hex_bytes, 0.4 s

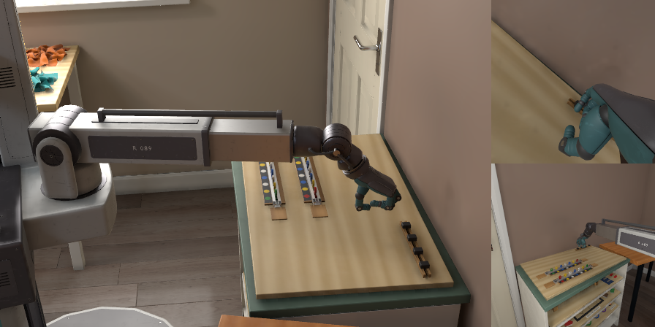R 290 947 1392, -3 100 -4, 100 3 3, 13, tips 18 26 104, 18 70 105, 6 36 87, -9 31 78, -18 32 70. Base. Camera 1793, -2 50 87, 100 3 0

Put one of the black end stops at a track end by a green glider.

4C5AED8827B88687BCDC9800800800800800800800800800800800800800800800800800800
